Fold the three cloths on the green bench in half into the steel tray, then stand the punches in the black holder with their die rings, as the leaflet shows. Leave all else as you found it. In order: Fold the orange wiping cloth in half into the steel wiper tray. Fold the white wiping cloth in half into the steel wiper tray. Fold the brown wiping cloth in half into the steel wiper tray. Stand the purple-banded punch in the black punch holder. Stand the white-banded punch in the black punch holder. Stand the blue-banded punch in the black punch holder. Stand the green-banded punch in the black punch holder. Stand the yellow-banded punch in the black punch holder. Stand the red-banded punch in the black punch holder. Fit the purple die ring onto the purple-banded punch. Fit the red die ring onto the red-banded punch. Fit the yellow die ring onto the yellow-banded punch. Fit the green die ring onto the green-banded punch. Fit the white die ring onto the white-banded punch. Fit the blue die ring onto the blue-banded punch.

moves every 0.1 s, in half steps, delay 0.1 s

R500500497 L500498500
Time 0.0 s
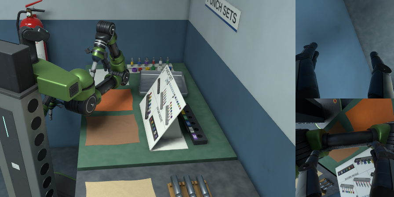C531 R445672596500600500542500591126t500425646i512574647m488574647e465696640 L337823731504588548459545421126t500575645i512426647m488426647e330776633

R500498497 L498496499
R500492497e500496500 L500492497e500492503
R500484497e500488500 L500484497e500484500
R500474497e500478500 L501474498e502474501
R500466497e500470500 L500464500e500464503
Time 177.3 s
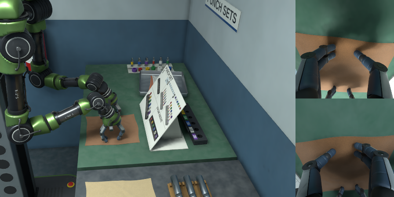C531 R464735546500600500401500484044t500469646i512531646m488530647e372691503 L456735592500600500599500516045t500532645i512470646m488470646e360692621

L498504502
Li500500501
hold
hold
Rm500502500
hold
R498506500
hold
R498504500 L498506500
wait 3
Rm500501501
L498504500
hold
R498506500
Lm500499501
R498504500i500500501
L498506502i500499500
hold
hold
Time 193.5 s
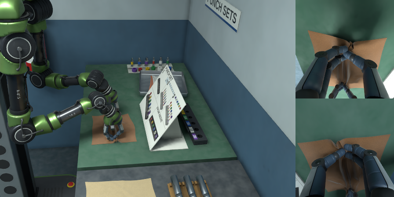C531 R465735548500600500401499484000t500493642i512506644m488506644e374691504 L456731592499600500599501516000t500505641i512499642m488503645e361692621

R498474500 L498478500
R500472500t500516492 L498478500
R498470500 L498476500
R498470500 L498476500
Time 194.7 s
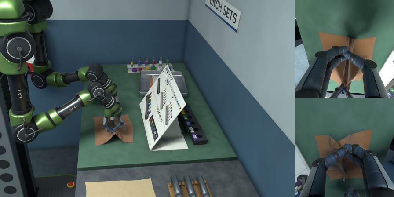C531 R465723548500600500401500484000t500493643i512506644m488506644e376692505 L456722592499600500599501516000t500505641i512499642m488503645e363692620

Lt500494497i500503499m500506496
Lt500501500i500498501m500501499
L498500500t500503501i500496502m500498500
Lt500510503i500489503m500489502
L498502500t500521503i500483503m500482502
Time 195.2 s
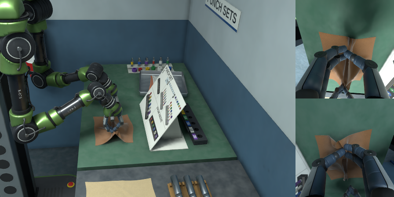C531 R465723548500600500401500484000t500493643i512506644m488506644e376692505 L456721592499600500599501516000t500507642i512496644m488500645e363692620

L500504500t500525503i500478502m500470502
L500506498i500480501
L500506498
L500506498t500503500
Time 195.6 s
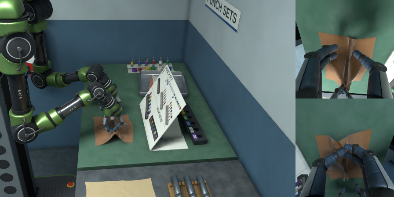C531 R465723548500600500401500484000t500493643i512506644m488506644e376692505 L456722592499600500599501516042t500531645i512473647m488472647e363692620

L500508498i500498500
L500508500500500498500t500499500m500500499
L500508500
L498506500
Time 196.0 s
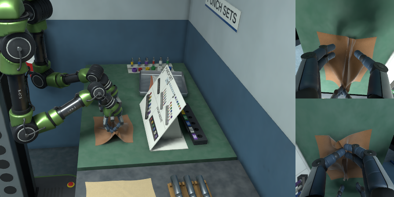C531 R465723548500600500401500484000t500493643i512506644m488506644e376692505 L457724592499600500599501516046t500532645i512469647m488469647e363692620

L498506498
L500506498500498500500
L500506498
L500506498
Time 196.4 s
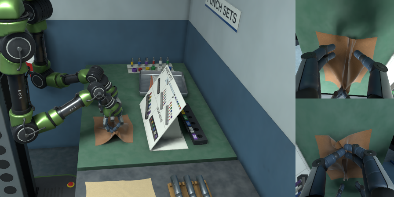C531 R465723548500600500401500484000t500493643i512506644m488506644e376692505 L457725592500600500599500516046t500532645i512469647m488469646e362692620

L500506500
L500504500500500498500
hold
hold
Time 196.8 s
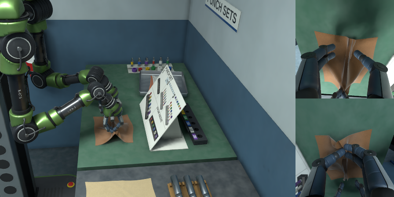C531 R465723548500600500401500484000t500493643i512506644m488506644e376692505 L457726591500600500599500516046t500532645i512469647m488469646e363692620

L498500500
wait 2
L498502500t500506500i500494500m500494500
L498506502t500511500i500489500m500489500
L498510502
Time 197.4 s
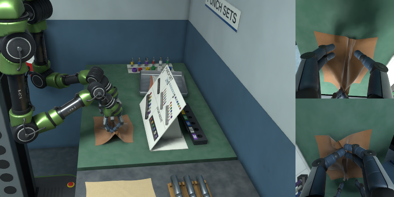C531 R465723548500600500401500484000t500493643i512506644m488506644e376692505 L457726591500600500599500516051t500535645i512466647m488466646e362692620

L498514502
L500516502
L500516502
L500516502
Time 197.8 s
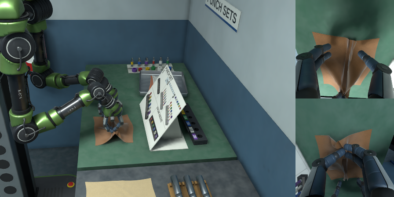C531 R465723548500600500401500484000t500493643i512506644m488506644e376692505 L457728592500600500599500516067t500542645i512458647m488459646e362692620

L498516502
L498514502
L498512502
hold
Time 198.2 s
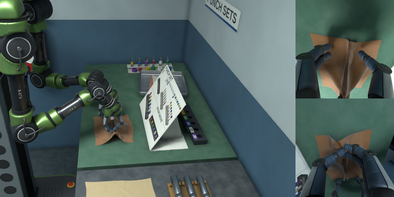C531 R465723548500600500401500484000t500493643i512506644m488506644e376692505 L457731592500600500599500516067t500543645i512458647m488458646e361692621

L500504500
hold
hold
hold
L498500500
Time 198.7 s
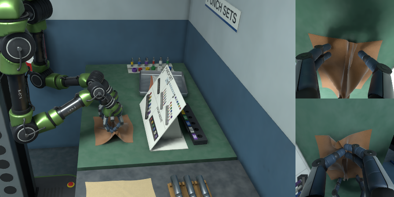C531 R465723548500600500401500484000t500493643i512506644m488506644e376692505 L457732592500600500599500516067t500543645i512458647m488458646e361692621

L498506500
L498514500
L498520500
L498520500
L498516500
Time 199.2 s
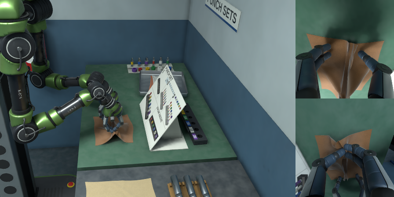C531 R465723548500600500401500484000t500493643i512506644m488506644e376692505 L457734592500600500599500516067t500543645i512458647m488458646e361692621

L498512500
hold
L498508500500500500500
L498506500t500501500
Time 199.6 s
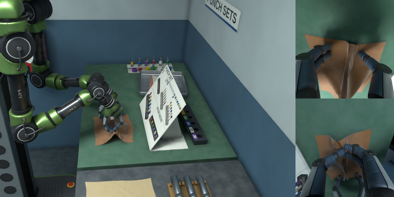C531 R465723548500600500401500484000t500493643i512506644m488506644e376692505 L457735592500600500599500516067t500543645i512458646m488458646e361692621

L498504500
hold
Lm500500501
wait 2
Lm500499501
hold
Lt500501501
hold
Lm500499500
L496504499t500502500
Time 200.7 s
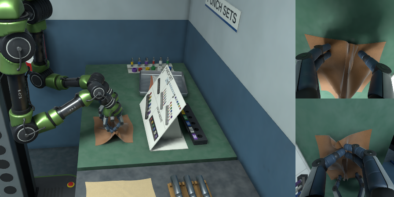C531 R465723548500600500401500484000t500493643i512506644m488506644e376692505 L458735592500600500599500516067t500543646i512458647m488458647e361692621

Lt500507500i500495501m500495500
Lm500494500
Lt500507500i500494501m500493500
Lt500502500i500493500m500494500
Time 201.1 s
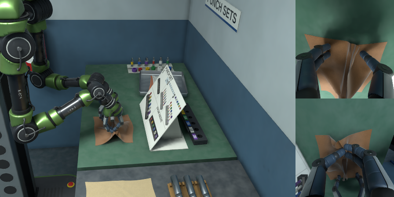C531 R465723548500600500401500484000t500493643i512506644m488506644e376692505 L458735592500600500599500516075t500548646i512457647m488455647e361692621

Lt500504499i500488499m500491499
Lt500503499i500487499m500495499
Li500487500m500499500
Lt500499500i500489499
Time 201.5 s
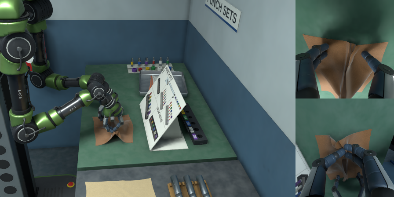C531 R465723548500600500401500484000t500493643i512506644m488506644e376692505 L458735592500600500599500516085t500552645i512452646m488448646e361692621

L496504501t500503500i500485499m500498500
Li500486499
Li500490499m500497500
Lt500502500i500502500m500496500
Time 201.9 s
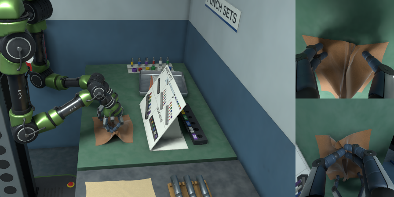C531 R465723548500600500401500484000t500493643i512506644m488506644e376692505 L457735592500600500599500516093t500554645i512438646m488449646e361692621

Lt500507500i500504501m500491500
L498504500t500507500i500504501m500490500
Lt500506500i500502501m500489500
Lt500504500m500489500
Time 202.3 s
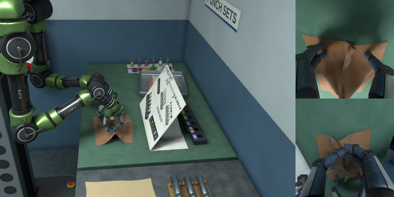C531 R465723548500600500401499484000t500493643i512506644m488506644e376692505 L458735592500600500599500516099t500560645i512441646m488446647e361692621

Lt500506500i500497500m500485499
Lt500506500m500485498
L494506501m500486498
Lm500496499
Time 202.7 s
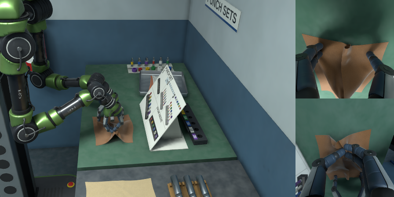C531 R465723548500600500401500484000t500493643i512506644m488506644e376692505 L458735592500600500599500516112t500565646i512439647m488433646e361692621

Lt500506499i500493500m500498500
Li500492500m500502501
Lt500508499i500487499m500499501
Lt500503500i500486498
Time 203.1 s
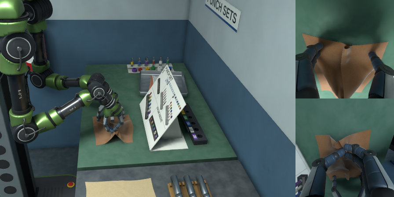C531 R465723548500600500401499484000t500493643i512506644m488506644e376692505 L458735592500600500599500516120t500571645i512438647m488431646e361692620

Rm500488494 Lt500499500i500486497
Lt500497501
Lt500501501i500491498m500495500
Li500498500m500494499
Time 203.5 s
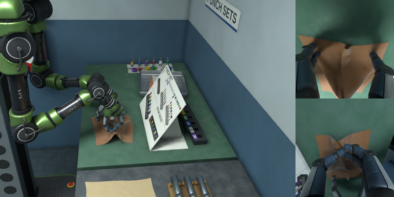C531 R465723548500600500401500484000t500493643i512506644m488506644e376692505 L457735592500600500599500516126t500573645i512423645m488430647e361692621

L498506500t500503501i500504502m500494499
hold
Lt500503499i500504501
L500506502i500503501
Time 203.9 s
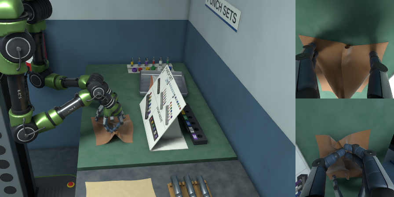C531 R465723548500600500401500484000t500493643i512506644m488506644e376692505 L457735592501600500599499516126t500574647i512423646m488424646e360692621

Lt500503498i500504501
hold
Lt500503498m500501500
Li500504501
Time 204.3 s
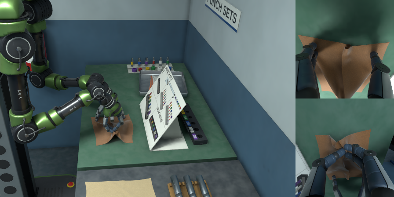C531 R465723548500600500401500484000t500493643i512506644m488506644e376692505 L457735592501600500599499516126t500575646i512425646m488424646e360692621

Li500504502
Lt500502499
Lm500501501
Lm500502501
Li500504502
Lt500501500
Lm500502501
Li500504502
R498500500 Lm500502501
R498504500 Lt500501500m500503501
R498510500 L500504500500500502500t500500499i500505501
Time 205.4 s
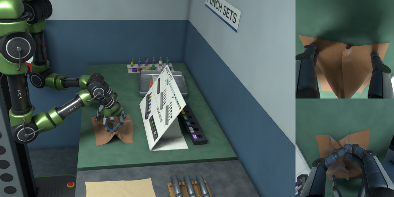C531 R465723548500600500401500484000t500493643i512506644m488506644e376692505 L457735592500600500599500516126t500576645i512425647m488425647e361692621

R500516500 Lt500500499m500503500
R500520500 Lt500499500
R500524500 L500502502499500504500
R498524500 L500500502
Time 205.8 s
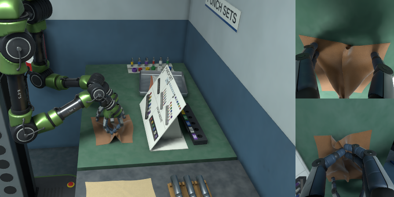C531 R465725548499600500401499484000t500493643i512506644m488506644e376692505 L457735592499600500599501516126t500576645i512427647m488427647e361692620

R498524500 L500500502499500504500t500499501i500503501m500499500
R498524500 L500500500499500504500
R500522502 L498500500499500506500i500498500m500498500
R500518502 Li500497499
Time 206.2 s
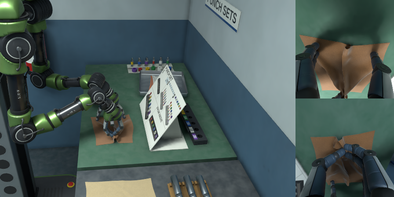C531 R465729548500600500401499484000t500493643i512506644m488506644e375692504 L458735592498600500599502516126t500575646i512430648m488427646e362692620

Li500497499
R498506500
hold
hold
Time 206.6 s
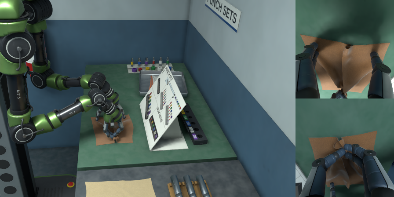C531 R465731548500600500401500484000t500493643i512506644m488506644e374692504 L458735592497600500599503516126t500575645i512427647m488426647e362692620

hold
Lt500499500
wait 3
L498502502
hold
hold
L502502500t500499501
L506502499
L510504499t500499501
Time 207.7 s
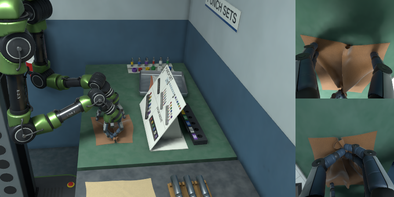C531 R465732548500600500401500484000t500493643i512506644m488506644e374691504 L458735592497600500599503516126t500575645i512426647m488426647e362692620

L510504497
L512504498
L512504498t500503499
L514502498
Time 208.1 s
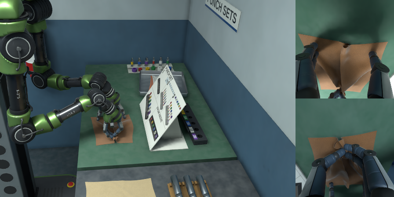C531 R465731548500600500401500484000t500493643i512506644m488506644e374691504 L459735592497600500599503516126t500572647i512426647m488426647e364692619

L514504498t500505498
L512502498t500505498
L512502498t500505497
L512502498
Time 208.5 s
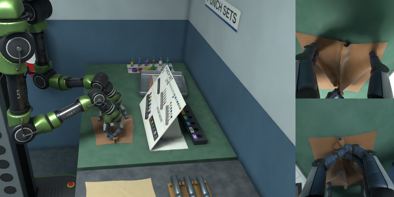C531 R465732548500600500401500484000t500493643i512506644m488506644e374692504 L461735592497600500599503516126t500573647i512426647m488426647e366692619

L512502498
L512500500
L510500499
L510502497
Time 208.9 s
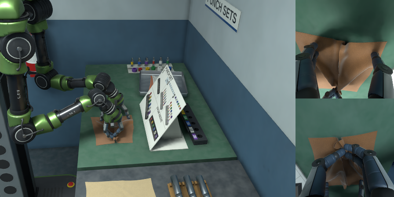C531 R465732548500600500401500484000t500493643i512506644m488506644e374692504 L464735591496600500599504516126t500577644i512426647m488426647e368692618

L510502497t500500501
hold
hold
Lt500500499
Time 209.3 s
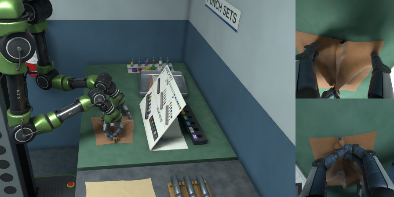C531 R465732548500600500401500484000t500493643i512506644m488506644e374691504 L465735591496600500599504516126t500576646i512426647m488426647e370692617

hold
L500502500
hold
L498498500500500500500
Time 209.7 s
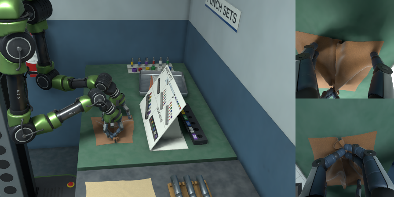C531 R465732548500600500401500484000t500493643i512506644m488506644e374692504 L466735591497600500599503517126t500575645i512426647m488426647e370692617

L498496500500500498500
L498494500501500496500t500501500
L498492500501502494500
L496492499501502494500t500500501
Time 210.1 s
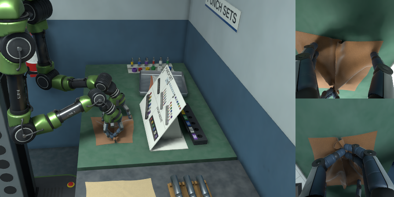C531 R465732548500600500401500484000t500493643i512506644m488506644e374692504 L466735591497600500599503517126t500576645i512426647m488426647e370692617

L496494499501500492500
L496498499501500492500
L496502499t500499500
L496504499501500494500
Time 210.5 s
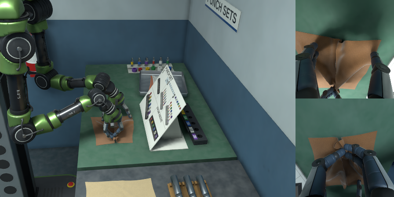C531 R465732548500600500401500484000t500493643i512506644m488506644e374691504 L466734591501600500599499516126t500576646i512426647m488426647e368692618

hold
hold
hold
hold
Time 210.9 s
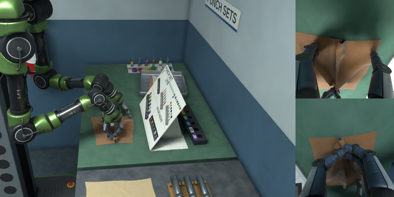C531 R465732548500600500401500484000t500493643i512506644m488506644e374691504 L465734591504600501599496516126t500575645i512426647m488426647e366692618

hold
L498502500
hold
L498504500
L496504499
